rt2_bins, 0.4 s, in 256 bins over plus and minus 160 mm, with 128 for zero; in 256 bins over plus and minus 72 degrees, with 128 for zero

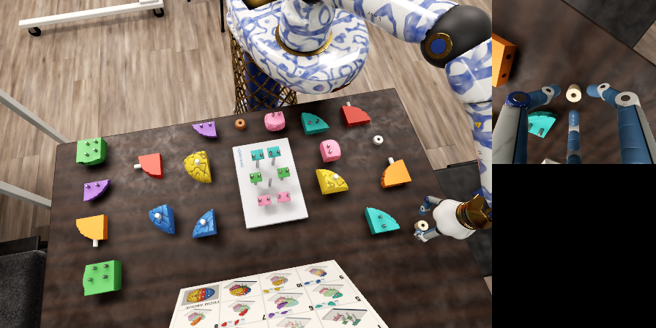R 652 74 789, -7 2 -100, 96 -27 -7, 48, tips 0 -32 147, 27 16 146, -27 16 146. Base. Camera 580 -405 1566, -36 14 -92, 43 90 -3

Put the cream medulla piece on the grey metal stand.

0 128 127 114 128 128 128 169 128 128 128 128 128 128 128 128 128 128 128 128
